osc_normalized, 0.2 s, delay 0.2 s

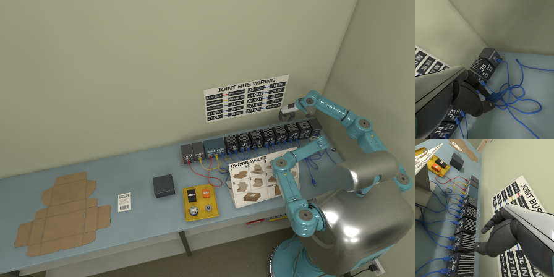R 651 -51 325, 7 -5 -100, 59 81 0, 14, tips 15 26 124, 15 67 125, 7 44 74. L 485 -169 170, 0 1 -100, -88 47 0, 2, tips 15 -33 124, 16 -56 125, 6 -44 64. Base. Camera -210 713 1492, 60 -19 -78, -35 -93 -5

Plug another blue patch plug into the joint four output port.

[0.000, 0.000, 0.000, 0.000, 0.000, 0.000, 0.69, 0.000, 0.000, 0.000, 0.000, 0.000, 0.000, 0.000, 0.000, 0.000, 0.000, 0.000, 0.000, 0.000, 0.000, 0.000, 1.00, 0.000, 0.000, 0.000, 0.000, 0.000, 0.000, 0.000, 0.000, 0.000, 0.034, 0.213, -0.127]
